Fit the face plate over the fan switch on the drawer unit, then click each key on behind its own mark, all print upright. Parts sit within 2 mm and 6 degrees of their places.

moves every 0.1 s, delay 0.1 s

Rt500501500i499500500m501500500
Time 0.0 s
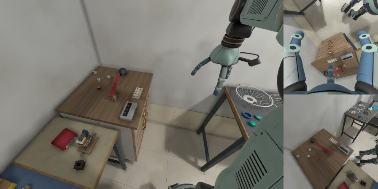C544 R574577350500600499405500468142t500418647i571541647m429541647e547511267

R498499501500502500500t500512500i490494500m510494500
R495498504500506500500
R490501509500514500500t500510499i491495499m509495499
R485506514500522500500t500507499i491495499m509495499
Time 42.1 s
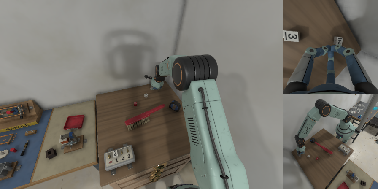C544 R524651423494591542580479556003t500489644i507505645m492505644e537549323

R500488499497496499500t500480502m482511503
R500490498491490498500t500491501i511506501m490506501
R500493499485483495500
R499496500482477492500i501500500m499500500
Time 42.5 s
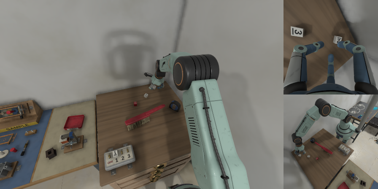C544 R524647422493595529570484569043t500471646i525515647m475515647e537551325

R499499500482477491500
R499500499484480491500t500501500i499499500
R500501499489486493500m501500500
R500503499494492496500t500501500m501499500
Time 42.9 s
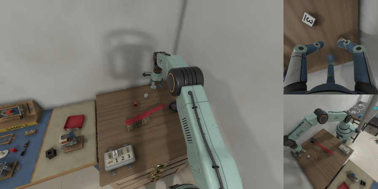C544 R524647421500600506546495589042t500471646i525515647m475515647e535567333

R500503499497496498500
hold
hold
hold
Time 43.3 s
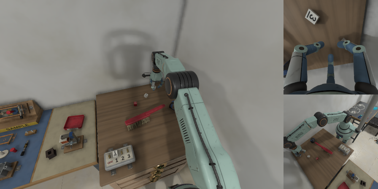C544 R524647421501600503542497591041t500472646i525514647m476514647e535570334

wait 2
R500494499t500490500i508505500m492505500
R500486497
R501475491499500500500t500493500m493504500
R502467483
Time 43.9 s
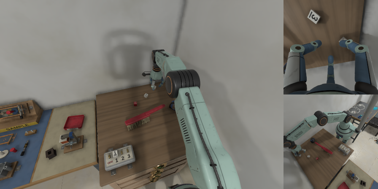C544 R524642419501600503542497591058t500462646i532519647m468518647e535566332

R504460476499500500500
R504458471498500501500
R504462473
R503471478498500500500
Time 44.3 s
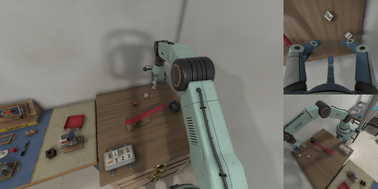C544 R526625409500600502542498591060t500462646i533519647m467519647e537548322

R502482485
R501490492
R500496497499500500500
hold
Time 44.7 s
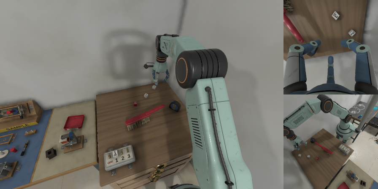C544 R526619404500600500542500591060t500462646i533519647m467519647e537543318

R500500500
hold
hold
hold
R500497501
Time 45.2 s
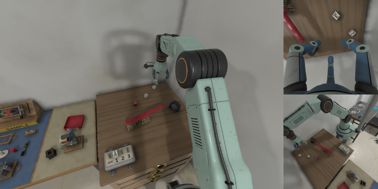C544 R527619404500600500542500591060t500462646i533519647m467519647e537543318

R499488502e500487501
R499480502501500500500e500474501
R499478503e500466501
R500490500499500500500e500475502
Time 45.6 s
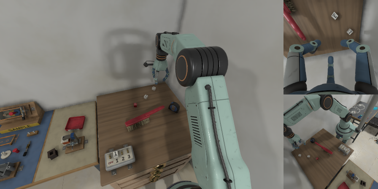C544 R526618405500600501542499591060t500462646i533519647m467519647e537541319

R501497498e500487502
R502503496499500500500
hold
R500498499
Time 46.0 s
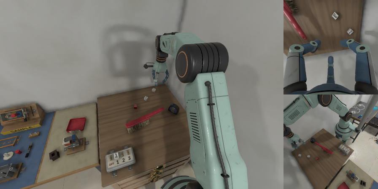C544 R526620405500600500542500591060t500462646i533519647m467519647e537540320

hold
Rt500503500i497498500m504498500
R500503505t500510500i496497500m505497500
R499508509t500504500i496497500m505497500
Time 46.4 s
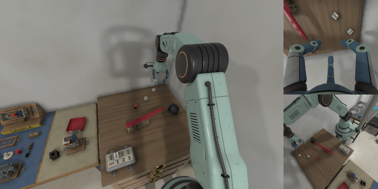C544 R526620405500600500542500591053t500466646i530518647m470517647e537541320

R498516518501501500500t500505500i496497500m505497500
R497524527501502499500t500503500i496498500m504498500
R497532535503503498500t500502500i497498499m503498499
R496538540504504498500t500510497i487493495m513492495
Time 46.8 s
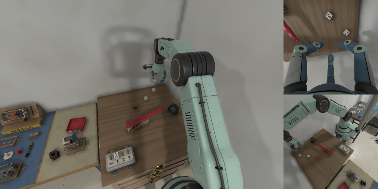C544 R525630416502600502545498589043t500471646i526515646m475514647e535553330

R496542540505506498500t500503500i496498499m504497499
R496545537506507497500t500499501i501501501m498501501
R497541527506505498500
R498535518504504498500
